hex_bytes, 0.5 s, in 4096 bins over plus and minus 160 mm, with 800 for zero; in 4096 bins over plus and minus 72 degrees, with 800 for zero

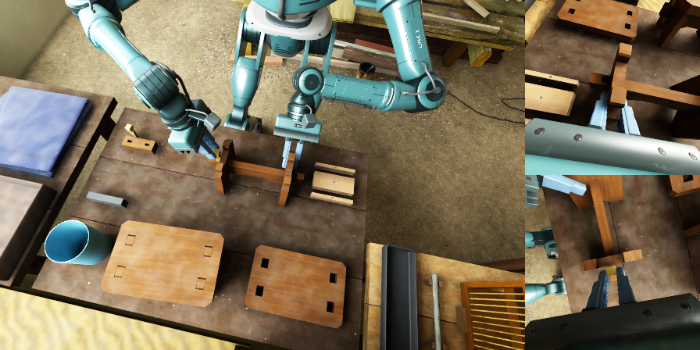R -107 570 312, 35 93 -9, -21 -2 -98, 15. L 90 621 304, -14 72 -68, -98 1 20, 16. Base. Camera 1397, 3 92 40, 100 -3 0

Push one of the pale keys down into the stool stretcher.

7A87F48E0800800800FFF800800800800800800FFF800800800
